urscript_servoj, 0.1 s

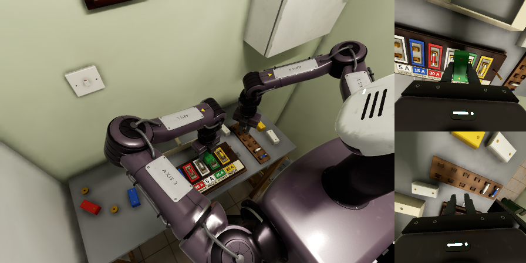R joints 103 38 -119 105 -71 8 37, 441 -187 944, -8 -4 -100, -88 -46 9, 20. L joints 104 18 -115 105 -67 7 4, 422 44 956, 0 0 -100, 15 -99 0, 31. Torso joints 791. Base. Camera 83 298 1734, 48 -30 -82, -51 -86 2
servoj([1.7958, 0.6602, -2.0810, 1.8250, -1.2426, 0.1343, 0.6512]) # right
rq_move(209) # right
servoj([1.8083, 0.3146, -2.0132, 1.8375, -1.1629, 0.1171, 0.0782]) # left
rq_move(182) # left
set_torso([0.791])
set_base([0.000, 0.000, 0.0000])

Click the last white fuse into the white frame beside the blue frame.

servoj([1.7949, 0.7438, -2.0848, 1.9287, -1.2483, 0.1059, 0.8241]) # right
servoj([1.8010, 0.2515, -2.0035, 1.8403, -1.1492, 0.1157, 0.0323]) # left
rq_move(204) # left
set_torso([0.789])
set_base([0.000, 0.000, 0.0002])
